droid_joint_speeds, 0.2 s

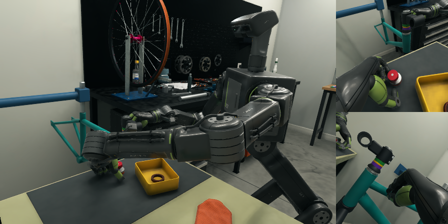R joints 14 31 -28 117 -164 29 -160, 526 -92 17, 62 36 -70, 61 33 72, 0, tips 14 41 124, 21 51 126, 4 50 125, -12 51 122, -28 53 109. L joints 83 49 -96 65 137 -66 -44, 526 232 2, -35 -28 -89, -58 82 -3, 30, tips 15 -16 107, 16 -78 108, 6 -44 75, -10 -40 66, -22 -39 60. Torso joints 348. Base. Camera 414 896 414, -6 -96 -28, -100 4 6

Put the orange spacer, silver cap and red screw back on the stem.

[-0.01, 0.00, 0.00, -0.01, -0.01, -0.02, 0.00, 1.00, 0.000, 0.000, 0.000, 0.000, 0.000, 0.000, 0.000, 0.000, 0.000, 0.000, 0.000, 0.000, 0.000, 0.000, 0.000, 0.07, 0.03, -0.16, 0.11, 0.09, 0.11, -0.01, 0.69, 0.007, 0.000, 0.000, 0.000, 0.000, 0.000, 0.000, 0.000, 0.000, 0.000, 0.000, 0.000, 0.000, 0.000, 0.000, 0.007, 0.000, 0.000, 0.00]
